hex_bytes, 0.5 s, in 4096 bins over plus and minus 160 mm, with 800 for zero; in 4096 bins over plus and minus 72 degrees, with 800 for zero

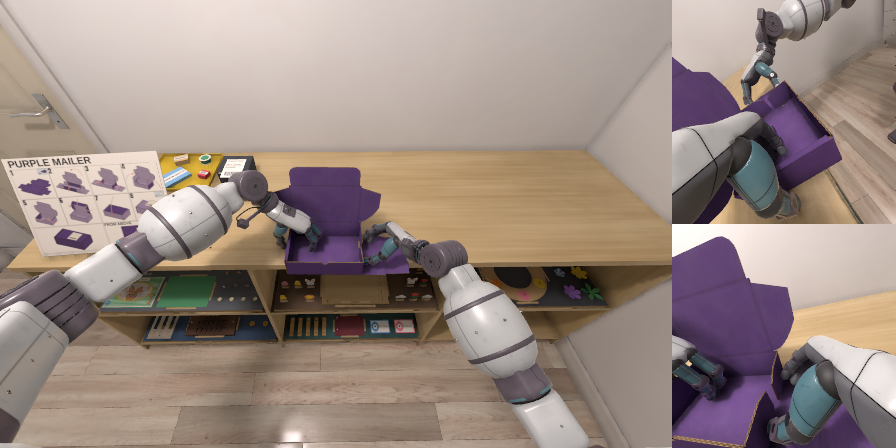R 101 681 509, -71 70 8, 11 0 99, 67, tips 21 14 153, 30 101 155, 7 101 154. L -122 687 527, -3 100 1, -100 -3 0, 66, tips 21 -15 154, 30 -101 155, 5 -101 154. Base. Head 0 48. Camera 712, 0 74 67, 100 0 0

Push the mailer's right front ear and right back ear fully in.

7F87FD8098008008006F180080080080080080080080080083082D5E7800800800A4380C7077E68059BB7FD8018527F28017FE7FF800800
